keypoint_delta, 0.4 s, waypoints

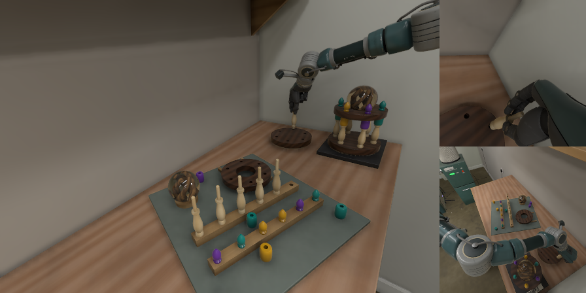R 302 299 906, 0 100 0, 8 0 100, 10, tips 16 33 124, 24 58 125, 6 59 125, -10 42 56, -22 42 51. Base. Camera 421, -4 44 90, 100 9 0

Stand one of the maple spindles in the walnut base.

R500513500501500511500500491t501512497i499493498m500495498r500499501l500500500
